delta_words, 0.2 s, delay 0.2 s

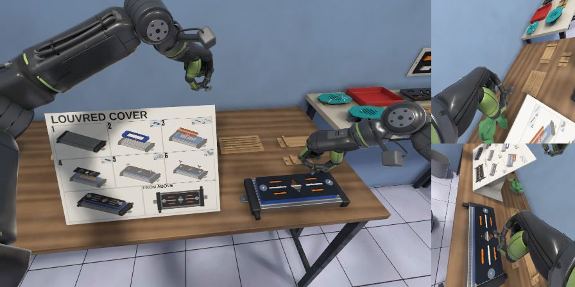R 260 407 381, -6 100 7, -90 -9 43, 0, tips 18 38 106, 20 51 108, 6 45 63, -10 43 56, -22 42 51. L -34 232 508, 6 99 15, -50 16 -85, 0, tips 18 -38 106, 20 -51 108, 6 -45 63, -10 -42 56, -22 -42 51. Base. Camera 527, 0 64 77, 100 0 0

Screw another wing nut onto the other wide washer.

R right 1 tipaway 0t503517489i503483487m500500500r500500500l500500500 L right 1 away 1 tipaway 0t503483489i503516488m500500500r500500500l501501501 B522390558
